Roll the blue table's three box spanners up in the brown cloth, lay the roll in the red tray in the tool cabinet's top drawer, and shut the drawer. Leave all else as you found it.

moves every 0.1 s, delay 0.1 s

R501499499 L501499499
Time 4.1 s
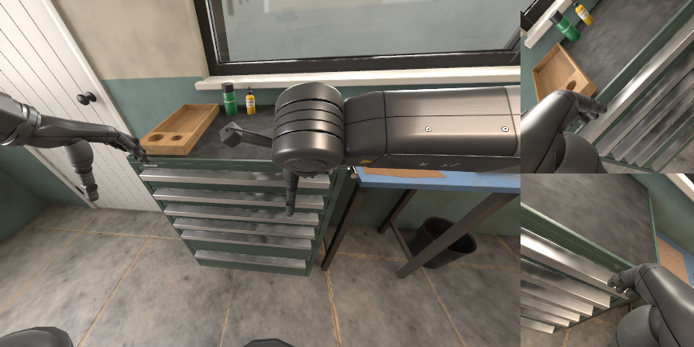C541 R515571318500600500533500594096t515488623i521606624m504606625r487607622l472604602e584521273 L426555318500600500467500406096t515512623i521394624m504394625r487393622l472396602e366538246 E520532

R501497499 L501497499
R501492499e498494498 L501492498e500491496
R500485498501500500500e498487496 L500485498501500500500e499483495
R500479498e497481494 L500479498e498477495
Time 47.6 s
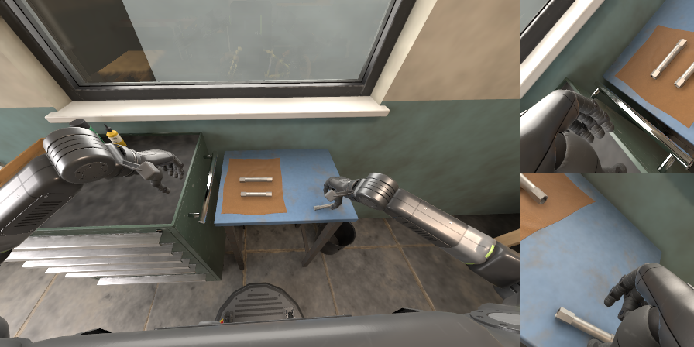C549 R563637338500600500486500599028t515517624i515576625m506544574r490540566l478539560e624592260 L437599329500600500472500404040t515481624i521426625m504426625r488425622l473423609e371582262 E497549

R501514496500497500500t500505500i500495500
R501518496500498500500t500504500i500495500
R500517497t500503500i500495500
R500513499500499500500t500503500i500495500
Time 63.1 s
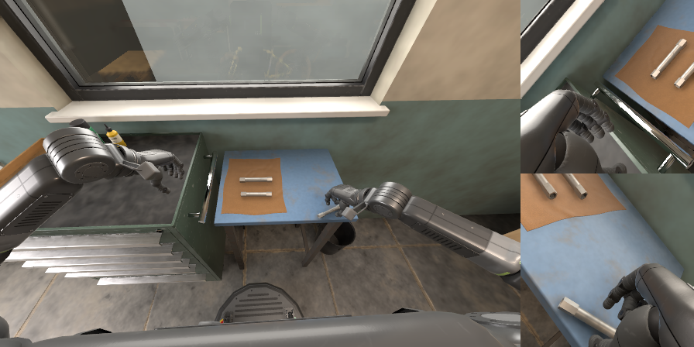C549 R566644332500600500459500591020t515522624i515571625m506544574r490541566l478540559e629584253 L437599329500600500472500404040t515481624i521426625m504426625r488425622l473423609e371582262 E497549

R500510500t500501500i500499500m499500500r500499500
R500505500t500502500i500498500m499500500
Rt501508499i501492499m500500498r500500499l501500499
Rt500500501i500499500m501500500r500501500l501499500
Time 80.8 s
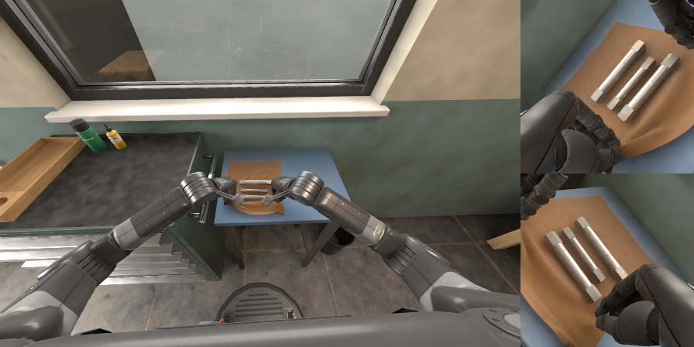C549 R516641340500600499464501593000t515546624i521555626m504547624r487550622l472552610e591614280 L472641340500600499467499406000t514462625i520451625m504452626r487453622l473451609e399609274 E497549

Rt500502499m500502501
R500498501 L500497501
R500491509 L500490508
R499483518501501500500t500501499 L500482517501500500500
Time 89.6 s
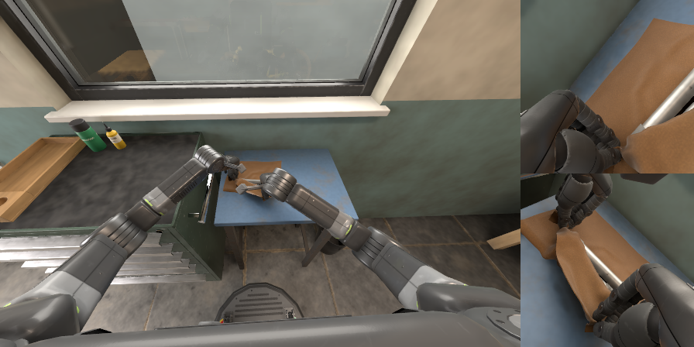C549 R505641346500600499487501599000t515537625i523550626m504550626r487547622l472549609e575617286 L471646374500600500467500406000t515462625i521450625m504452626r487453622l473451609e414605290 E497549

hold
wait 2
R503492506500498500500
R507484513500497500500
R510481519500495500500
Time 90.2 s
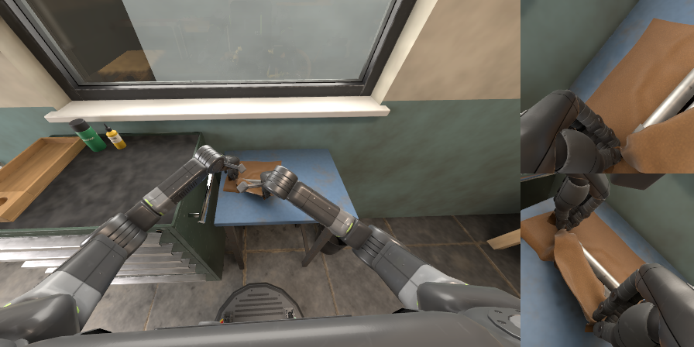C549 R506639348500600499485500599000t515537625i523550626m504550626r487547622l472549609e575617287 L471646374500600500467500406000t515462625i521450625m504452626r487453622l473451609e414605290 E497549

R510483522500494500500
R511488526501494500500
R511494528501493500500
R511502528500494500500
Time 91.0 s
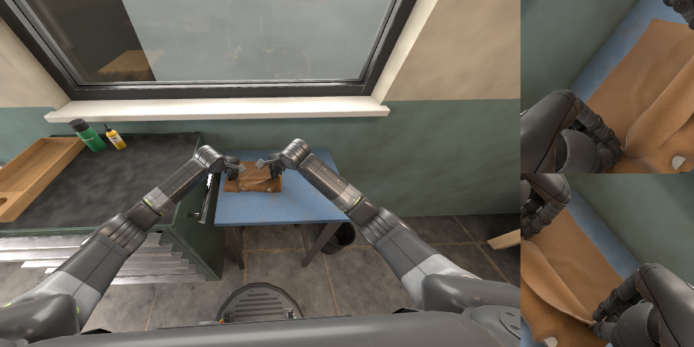C549 R514638370501600499469501595000t515538625i523550626m504550626r487547622l472549609e578608295 L471646373500600500467500406000t515462625i521450625m504452626r487453622l473451609e414605290 E497549

R505518513501497500500
R503515506501498500500
R501512501
hold
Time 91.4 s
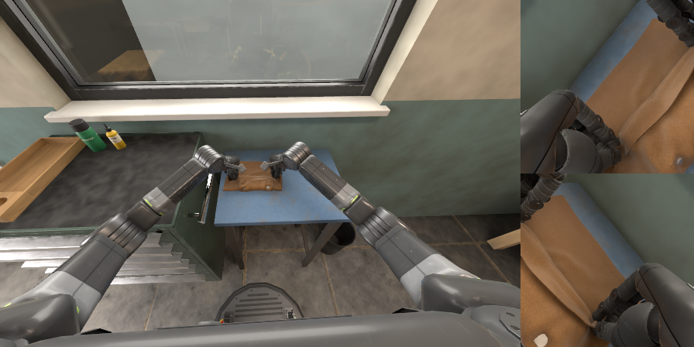C549 R516645375500600500464500593000t515538625i523550626m504550626r487547622l472549609e578608295 L471646373500600500467500406000t515462625i521450625m504452626r487453622l473451609e414605289 E497549

hold
R500500499
hold
hold
R501499499t501512495i498496498m500500498r500507501l498507501 Lt502489496i500503499m500499499r499493501l499494501
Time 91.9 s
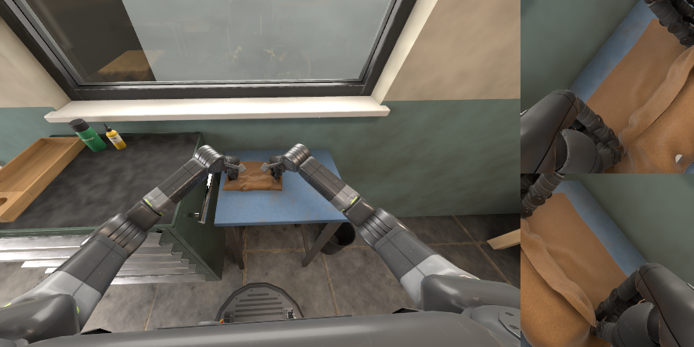C549 R516646375500600500465500594000t515538625i523550626m504550626r487547622l472549609e578609295 L471646373500600500467500406000t515462625i521450625m504452626r487453622l473451609e414605290 E497549

R501497499t500495498i499512501m499515500r499518501l497517502 L500496499t501505499i501487502m499488500r499482501l497485501
R501487499t500483499i499521500m500518499r500524500l500522501e503494504 L500487499t500517500i500478501m500479501r499475500l499473500
R500477501500499500500t500479500i499523499m500520500r501516499l502519499e503489508 L500478501500501500500t500521500i500479500m500478500r500481499l501480499
R500477510500494500500t500486500i499514499r501508499 L499477511500506500500t500514500i500485499r501489499
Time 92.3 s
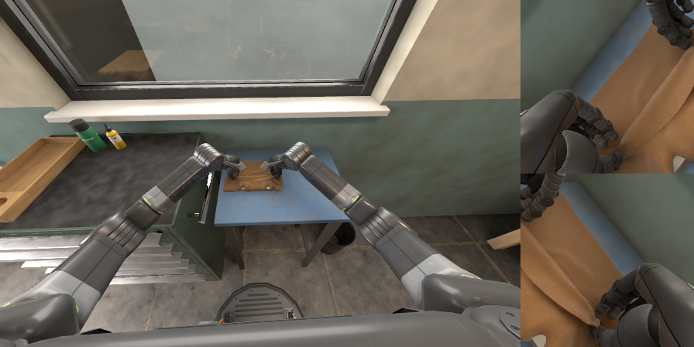C549 R516642375500600500464500593029t515524624i522569626m504568626r487569622l471571610e579607296 L471642374500600500467500406029t515476625i521431627m504432626r486430622l471427610e413604291 E497549

R501484519500488500500t500495500r500506499l501506499 L498484520500512501500i500495499l501496499
R502493525500485500500 L497494526500515500500t500501500
R503500527500484500500r500503500 L497501528500516500500
R503504526500485500500 L496504527500515500500
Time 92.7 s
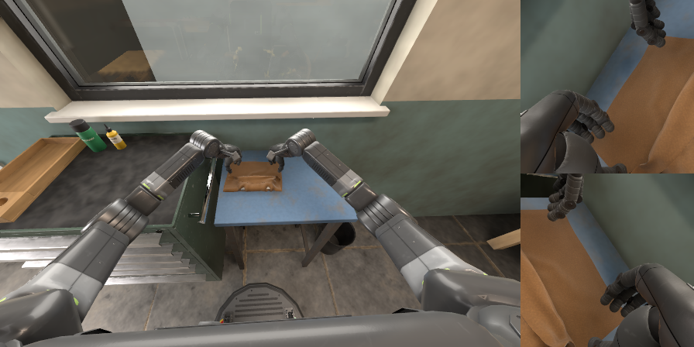C549 R517639383501600500449501586040t515519624i521574625m504574626r487575621l472577609e577602301 L470639382500600499451499413040t515481624i521426626m504426626r487425622l472423609e415599296 E497549

R503504525500485501500 L497504526501515500500
R502503520501487501500 L498503521501512500500
R502502515501491500500 L498502515501509500500
R502500507501495500500 L499500507501505500500
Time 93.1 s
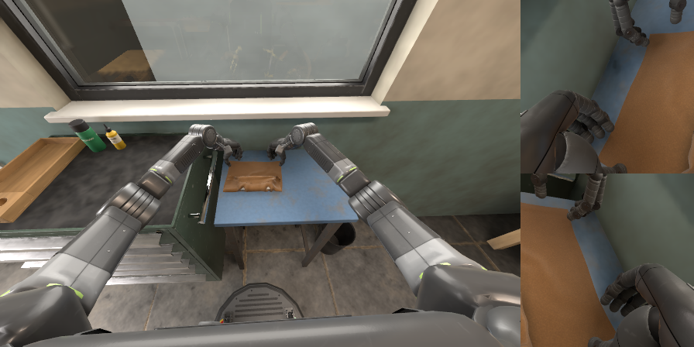C549 R518641393500600499432501573040t515519624i521574625m504574626r487575622l472577609e570595308 L469641393500600499434499425040t515481624i521426626m504426626r487425622l472423609e425591304 E497549

hold
hold
hold
R500499499
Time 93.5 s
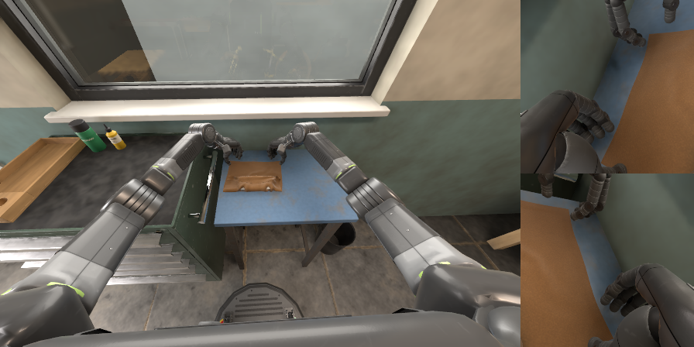C549 R518641394500600500431500572040t515519624i521574625m504574626r487575622l472577609e570594308 L469641394500600500433500426040t515481624i521426626m504426626r487425622l472423609e426590304 E497549

hold
R500502498500501500500 L501502499500501500500
R501508496500502500500 L502508499500502500500
R501513495500502500500 L502513499
R501514496 L501514498500501500500
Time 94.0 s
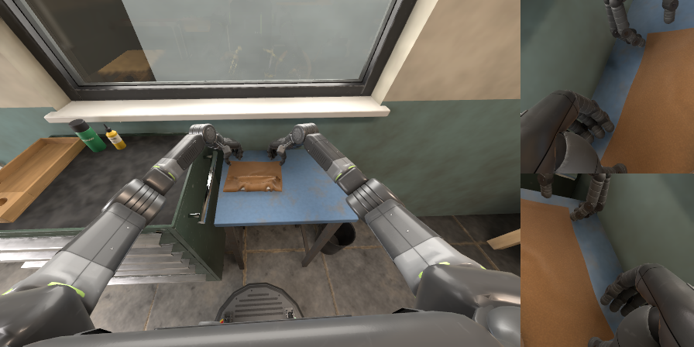C549 R518644393500600500432500573040t515519624i521574625m504574626r487575622l472577609e570596307 L470644394500600500432500427040t515481624i521426626m504426626r487425622l472423609e428591304 E497549

R500512497 L501511498
R500508498 L500508499
R500505499 L499505499
Rm500501500 Li500499500m500499500
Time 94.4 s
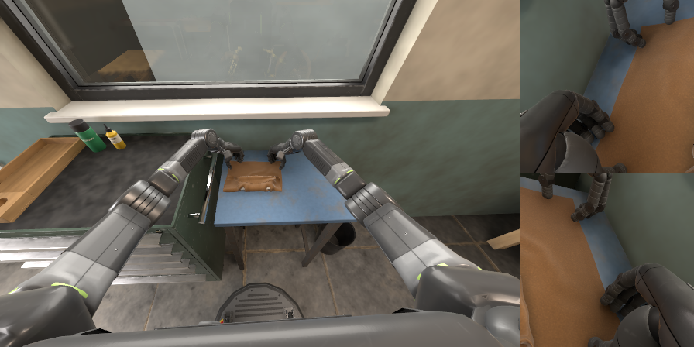C549 R518648393500600500432500574039t515519624i521574625m504574625r487575622l472577609e569597307 L470648394500600500431500427040t515481625i521427626m504426625r487425622l472423609e429592304 E497549

hold
Rm500501500
hold
Rt500505500i500496500m500496500r500495500l500495500 Lt500495500i500505500m500505500r500505500l500505500
L499504499
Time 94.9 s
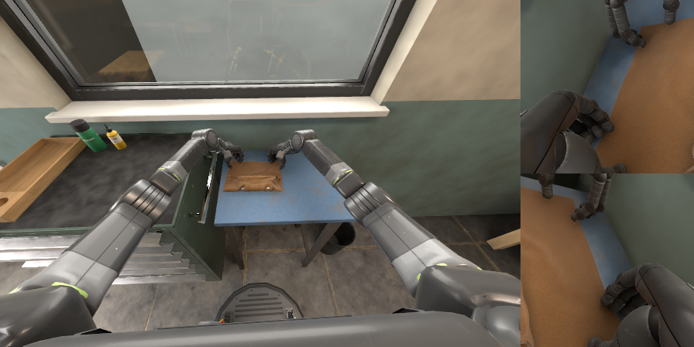C549 R518648394500600500432500574040t515519624i521574625m504574625r487575622l472577609e569597307 L470648395500600500431500427040t515481624i521426625m504426625r487425622l472423609e430591305 E497549

R500504498i500496500m500496500r500495500l500495500 Lt500495500i500505500m500505500r500505500l500505500
R501505498t500504500i500495500m500495500r500495500l500495500 Lt500495500i500506500m500505500r500506500l500505500
Rt500504500r500495500l500495500 L499505498t500495500i500506500m500505500r500506500l500505500
Ri500495500m500495500r500495500l500495500 Lt500495500i500507500m500505500r500506500l500505500
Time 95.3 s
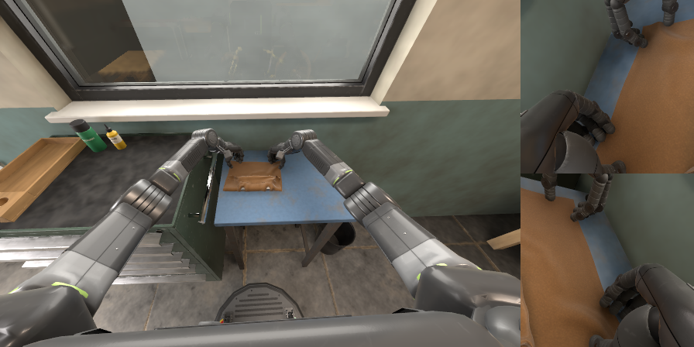C549 R518648394500600500432500574033t514522624i521571625m504569625r487569622l472570609e569597307 L470648395500600500431500427031t515477625i521429626m504432625r487432622l472430609e430591305 E497549

Rt501505500i500494500m500495500r500495500l500495500 Lt500495500i500503499m500505500r500506500l500505500
Rt501505500i500494500m500495500r500495500l500494500 Lt500495500m500505500r500506500l500505500
Rt501505500i500493499m500495500r500495500l500494500 Lt500494500m500505500r500506500l500505500
Rt500505500i499498499m500495500r500495500l500494500 Lt500494500m500505500r500506500l501505500
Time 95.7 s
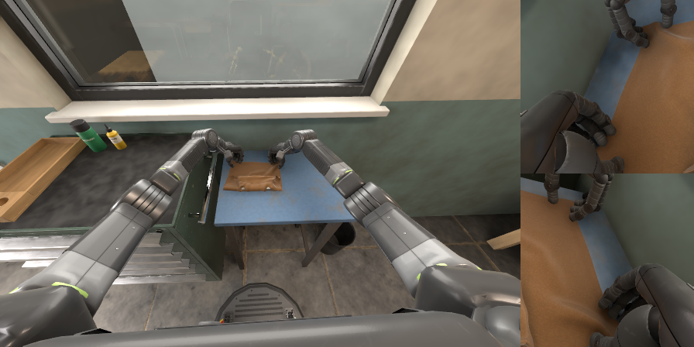C549 R518648394500600500432499574025t515525624i522568626m504563625r487562622l472563609e569597308 L470648395500600500431501427022t515472625i521432626m504438625r487440622l472436609e430591305 E497549

Rt500506500m500495500r500495500l501494500 Lt500494500m500505500r500506500l501505500
Rt500506500i500502500m500495500r500495500l501494500 Lt500499499m500505500r500506500l500505500
Rt500502500m500495500r500494500l500494500 Lm500505500r500506500l500505500
Rm500495500r500494500l500494500 Lm500506499r500505499l500505500
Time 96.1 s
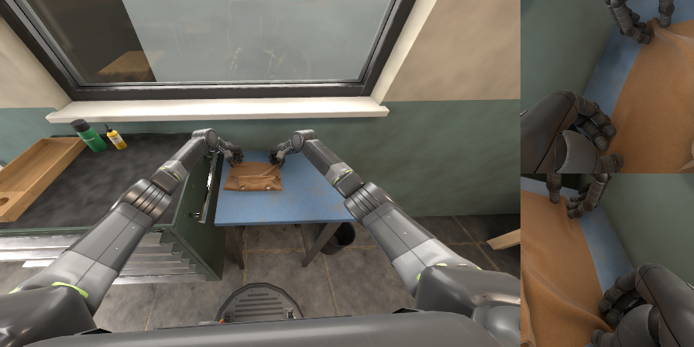C549 R518648394500600500432500574017t515529625i521566625m504556625r487555622l473555609e569597308 L470648395500600500431500427015t515469625i521433625m504445626r487449622l472443609e430591306 E497549

R500505499m500495500r500494500l500495500 L499504499i500499500m500506500l500505500
Rm500495500r500495500 Lm500505500l500505500
R501504499m500494499 L499505498t500497500i500501500m500500499r500494500l500499500
Rt501505499m500499499r500505500l500503500 Lt500490498i500504500m500501499l500496500
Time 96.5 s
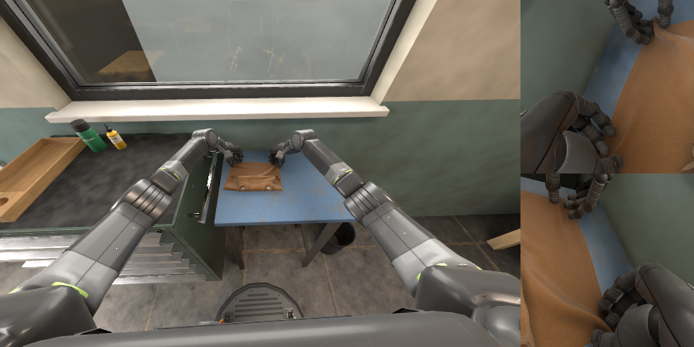C549 R518648394500600500432500574015t515528625i521566625m504552626r487548622l472549610e569597308 L470648395500600500431500427013t515470624i521433625m504451626r487452621l472449609e430591305 E497549

Rt501512497i500496499m500499498l500506500 Lt501484495i499508498m500502498
Rt501518495i499492498m500498498r500504500 Lt502483495i499509498m500504499r500499500
R501504498t502518495i499491498m500497499 Li499508498m500504499r500501500
R502504498t501512496 Ll500501500
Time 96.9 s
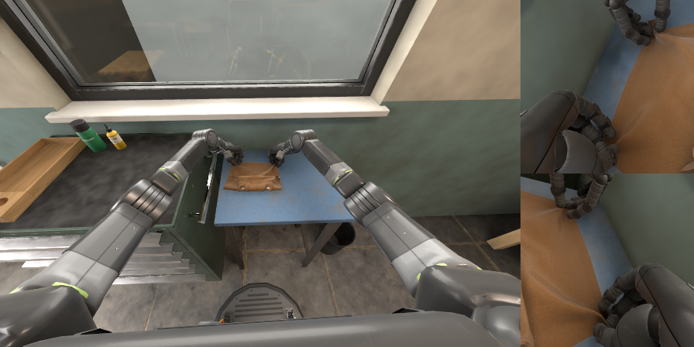C549 R518648394499600500432500574001t516540622i521564625m504549624r487553622l472554609e569597307 L471648395501600501431501427000t517454620i521438624m504453624r487447621l472445609e430592305 E497549

Ri500493498m501496499 Li500506499m500503499r500502500l500502500
R502505498t500508497r500499500l500499500 L496505497t499497499i500506499r500502500
Rm501495499 L497505498m501503499r500502500l501502500
L497506498i500506498
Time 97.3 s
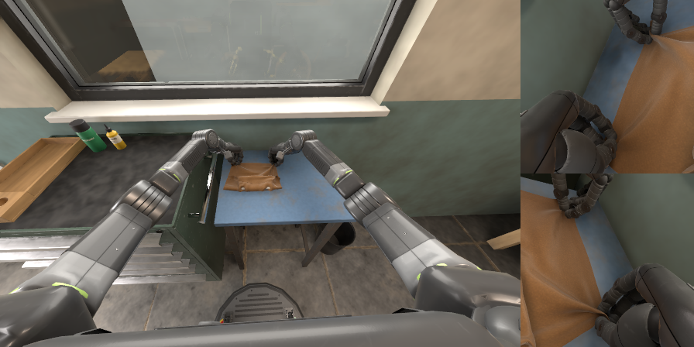C549 R518648394499600501432499574000t517543622i521560624m504549624r487552622l472555610e569597307 L471648395501600501431501428000t517452620i521440624m504455624r487449621l472447609e430592305 E497549

Rm500495498l500499500 Lr500501500
R500506497i500495499r500499500 L498506497m500502499
L499505497
R500505497 L499506497
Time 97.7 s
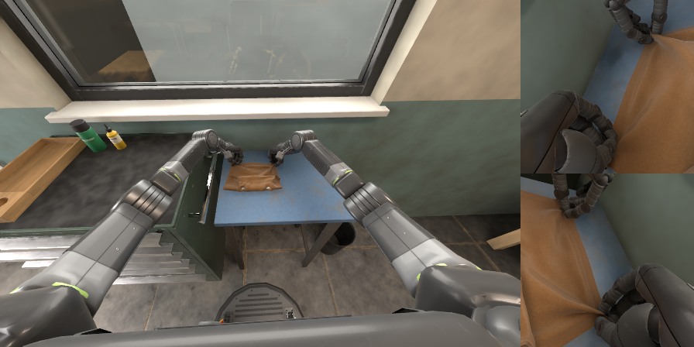C549 R518648394500600501432499574000t518542622i521559624m504549624r487551622l472553610e568597307 L471648395501600501431501427000t517452620i521441624m505456623r487450621l473448609e430592305 E497549

R499505497t499509497 L500506497
R498506497 L500505497
R498505498 L501505497
R498505498t499510496m500495499l500499500 L501505497t500496499
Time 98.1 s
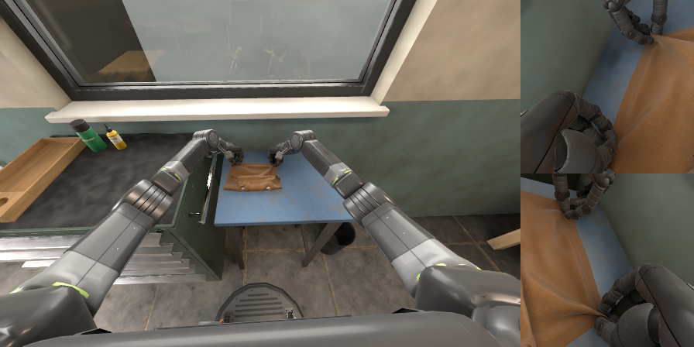C549 R517648394500600501432499574000t518542622i521558624m504548624r487551622l472553610e568597307 L471648395500600501431501427000t517452620i521442623m505457623r487450621l473448609e431592305 E497549

R498505497r500499500 L501506497
R497505497i499496499 L502505497
L502505497r500501500l500501500
R498505498t499511496m501496499l501499500 L502506497
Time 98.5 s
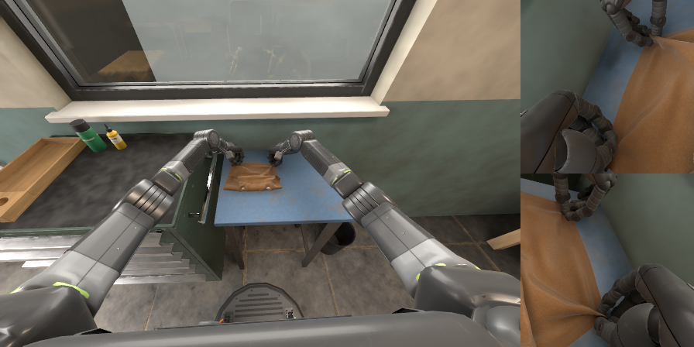C549 R516648394500600501432499574000t517542622i521557624m503546624r487550622l472552610e568597308 L472648395500600501431501427000t517453621i521443623m505457623r487450621l473448609e431592305 E497549

R498505498 L502505497
R497505498r500499500 L502505497
Ri500496499
L501505498
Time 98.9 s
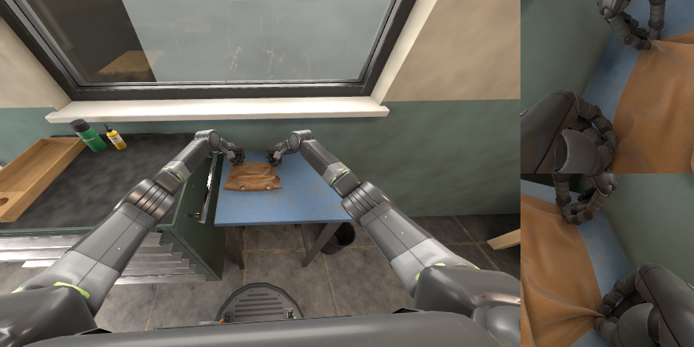C549 R515648394500600501432500574000t518542623i520557624m504546624r487549622l473551610e567597308 L473648395500600501431501427000t517453621i521443623m505457623r487451621l473449609e432592306 E497549

hold
Rt499512495
Ri500496498
R500503496 L500503497
R500500495 L499499495
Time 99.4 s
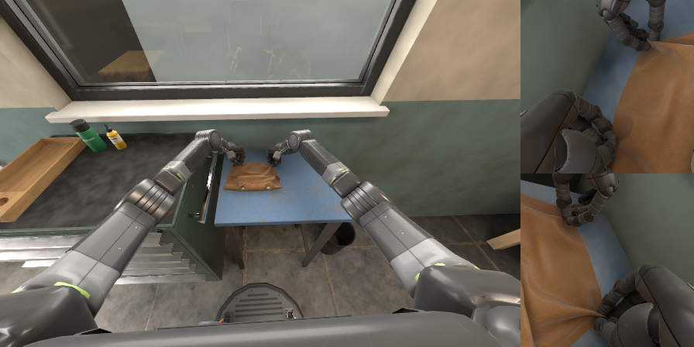C549 R515648394500600501432499574000t518542623i520557624m504546624r487549622l473551610e567597308 L473648395500600501431501427000t517453621i521443623m505457623r487451621l473449609e432591306 E497549

R500495493i500495499 L499494493t500495498
R500489492m501496498 L499488491499500500500
R500484492t499511496 L500483491
R501484492l500499500 L499483492
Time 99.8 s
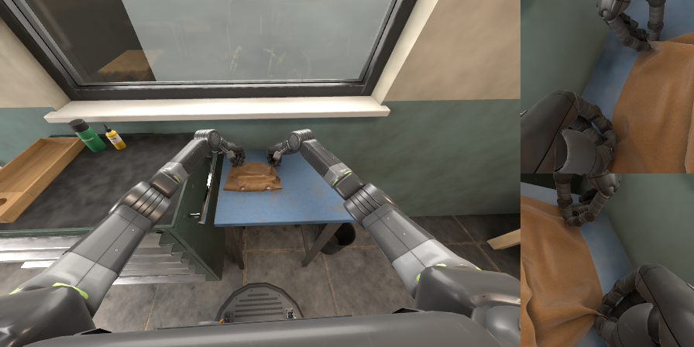C549 R515645391500600500432500574000t518542622i521557624m504547625r487549622l473551610e570598306 L473645392500600499431500427000t517452620i521442624m505457623r487451621l473449609e427593303 E497549

R501488494 L499488494
R500494497499500500500t499511496r500499500 Lt498509504i500497502m499497502r500502500l500502500
Lt498506504i500500502
Lm500493501r500498500l500498500
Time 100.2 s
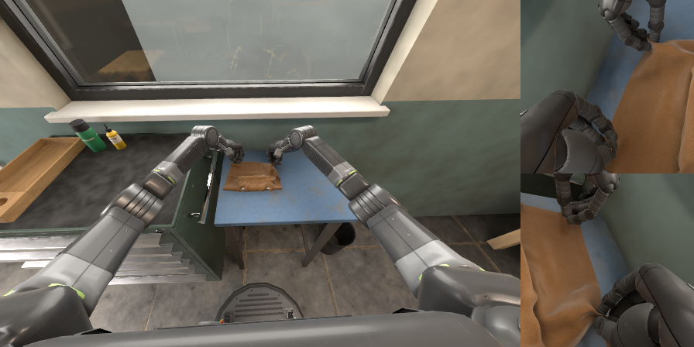C549 R516642390500600500432500574000t518543623i521558625m504547625r487549622l473550610e572597306 L472642390500600500431500427000t517453621i521441624m504456624r487452621l473450609e425593303 E497549

Ri500494498 Lt498501502i500505500m500494501
Li500506500l500497500
R500499499 L500498499t499506500i500501500m500492501r500492500l500494500
R500503502 L500498502t499512500i500494500m500486502r501492500l500491500
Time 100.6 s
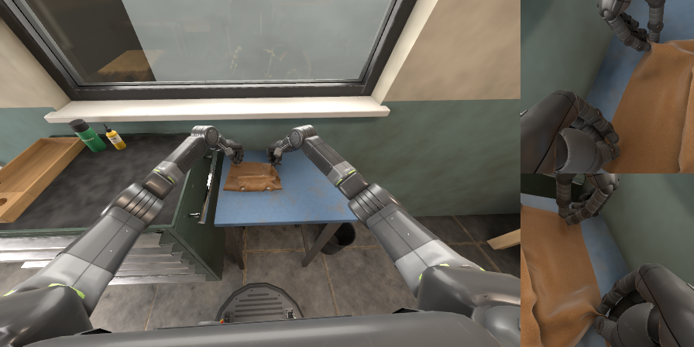C549 R515642390500600499432501574000t518543623i521558625m504547625r487548622l473550610e571597306 L473642390500600499431500427000t516457625i521445626m504449625r487449621l473447609e425593303 E497549

R500506505 L501498504t500516500i500486500m500488500r501488500l499485500
R500508506501500500500 L501497506501500500500t500518500i500484500m500488499r500487500l500482500
R500508506 L501497506t500513500i500488500m500487499r500484500
R500507504 L501497505m500490500r500489500l500491500
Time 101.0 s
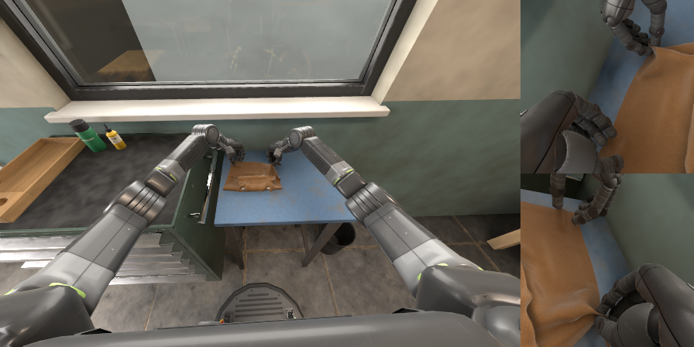C549 R515644392500600499432501574000t518543623i521558625m504547625r487548622l473550610e569597307 L473641392500600500431500427024t515473625i521432626m504435625r488436621l472432610e427591304 E497549

R499503503 L501498503r500494500
R499501501501500500500
hold
hold
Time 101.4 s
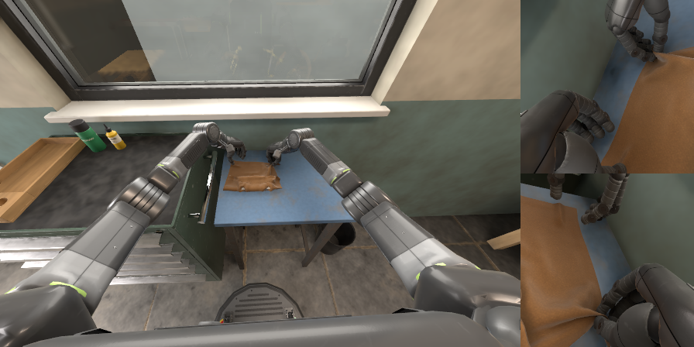C549 R515647393500600500432500574000t518543623i521558625m504547625r487548622l473550610e567597307 L473641394500600500431500427040t515480625i521426626m504426625r488425621l472423610e429590305 E497549

hold
hold
hold
L499499498
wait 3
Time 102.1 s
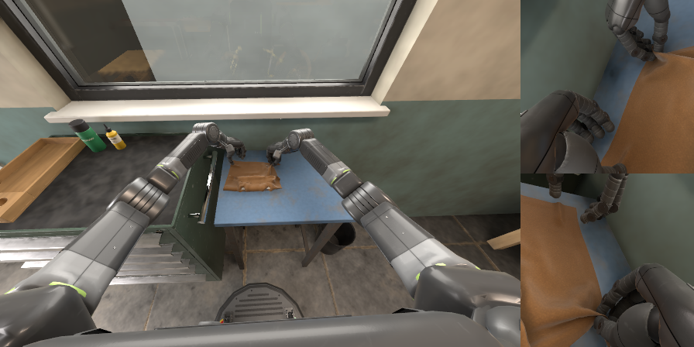C549 R515647393500600500432500574000t518543623i521558625m504547625r487548622l473550610e567597307 L473641394500600500431500427040t515480625i521426626m504426625r488425621l472423610e429590305 E497549

L496504497
L493510495
L494514495
L497514497
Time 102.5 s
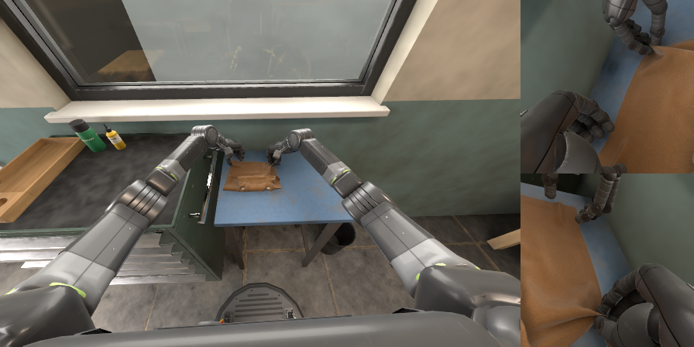C549 R515647393500600500432500574000t518543623i521558625m504547625r487548622l473550610e567597307 L471645393500600500431500427040t515480625i521426626m504426625r488425621l472423610e428592304 E497549

L499511498
L500507499
hold
hold
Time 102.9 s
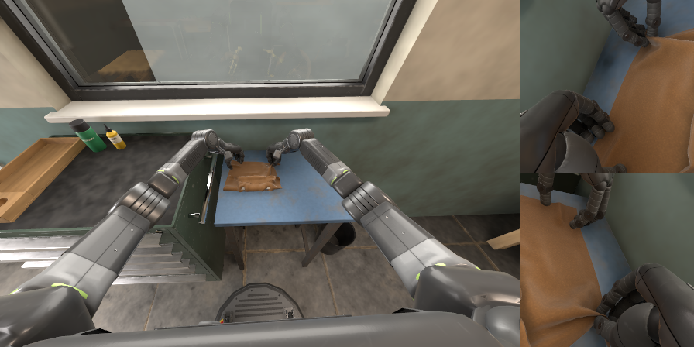C549 R515647394500600500433500574000t518543623i521558625m504547625r487548622l473550610e567597307 L471648393500600500431500427040t515481625i521426626m504426625r488425621l472423610e428593304 E497549

hold
Lt500494500i500504500m500503500r500502500l501501500
L499503498t500492500i500506500m500505500r500505500l501504500
L499504498i500506500m500505500
Lt501493500i500507500m500505500r500505500
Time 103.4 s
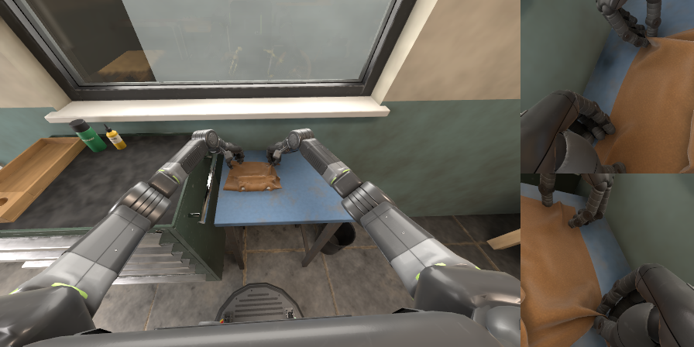C549 R515647394500600500432500574000t518543623i521558625m504547625r487548622l473550610e567597307 L471648393500600500431500427033t514478625i521431626m504429625r488429621l473425610e429593304 E497549

Lt501493500i500507500m500505500r500504500l500503500
Lt501493499i500507499m500505500r500504500l500503500
Lt500492499i500507499m500505500r500504500l500504500
Lt500493499i500506500m500505500r500504500l500504500
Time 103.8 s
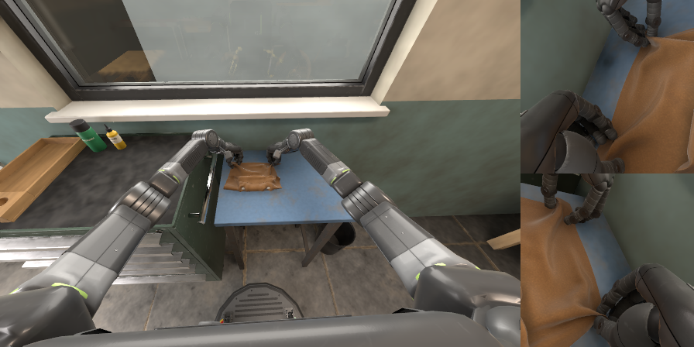C549 R515647394500600500432500574000t518543623i521558625m504547625r487548622l473550610e567597308 L471648394500600500431500427021t515473625i521439625m504436625r488434621l473429610e429592304 E497549

Li500504500m500505500r500504500l500505500
Lt500494500i500505500m500505500r500504500l500506500
Li500506500m500505500r500504500l500506500
Lt500494500m500505500r500504500l500506500
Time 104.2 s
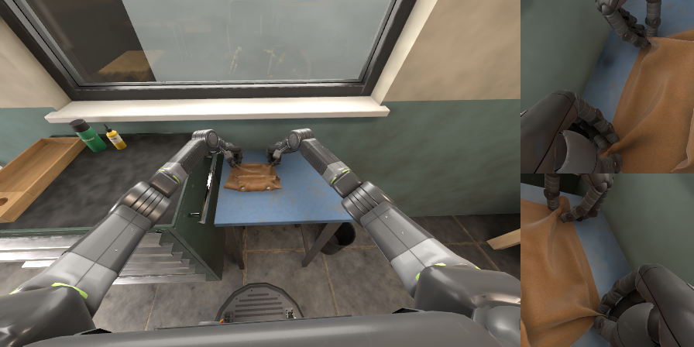C549 R515647394500600500432500574000t518543623i521558625m504547625r487548622l473550610e567597308 L471648394500600500431500427010t514468625i521445626m504442625r488439621l473436610e429593304 E497549

Lt501493499i500506499m500505500r500504500l500506500
Lt501493500i500506499m500506500r500505500l500506499
Lt500493500m500506500r500505500l500506499
Lt500499499m500506500r500505500l500506500
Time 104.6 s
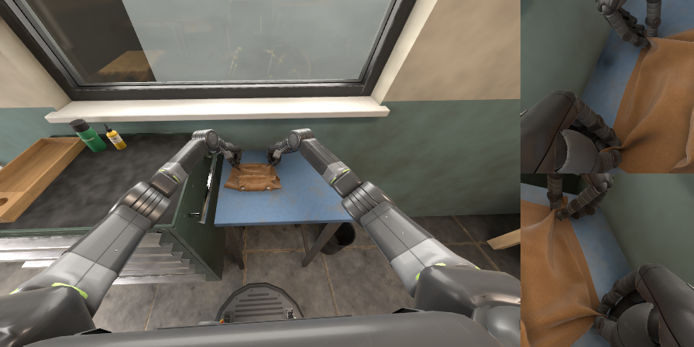C549 R515647394500600500432500574000t518543623i521558625m504547625r487548622l473550610e567597308 L471647394500600500431500427000t515464626i522451625m504449626r488446622l472444609e429593304 E497549

L499505498t501491498i499504499m500503499r500507500l500507500
Lt502484495i499507497m500504498r500506500
Lt502477492i498510496m500504497
Lt502477492i498512495
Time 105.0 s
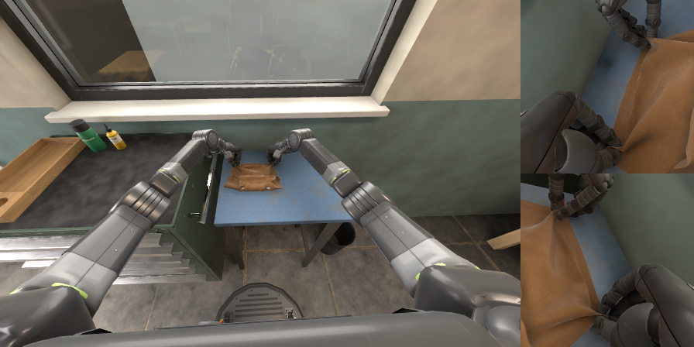C549 R515647394500600500432500574000t518543623i521558625m504547625r487548622l473550610e567597308 L471648394500600500431500427000t514463625i522451625m504451626r488452622l472451609e429593304 E497549

Lm501505497
L499504499
L500504498
L501504498
L501504498
L502505498
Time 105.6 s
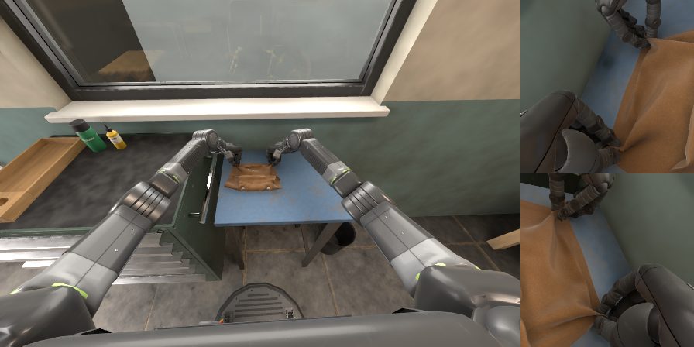C549 R515647394500600500432500574000t518543623i521558625m504547625r487548622l473550610e567597308 L471648394500600500431500427000t514462625i521450625m504451626r488453622l472451609e429593304 E497549

L502504498
L502504498
L503504498
hold
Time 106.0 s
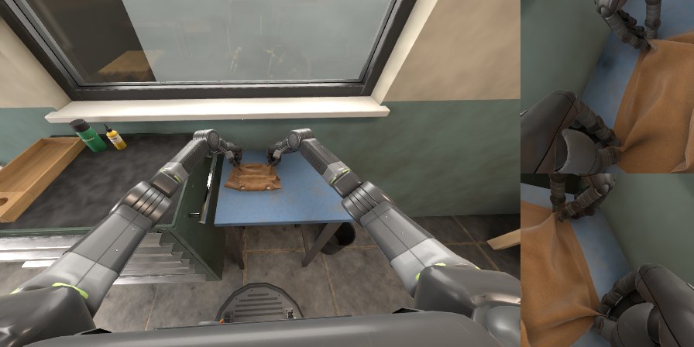C549 R515647394500600500432500574000t518543623i521558625m504547625r487548622l473550610e567597308 L472648394500600500431500427000t514462625i521450625m504451626r488453622l472451609e430593304 E497549

L502504497
L502504497
L503504498
L503504498
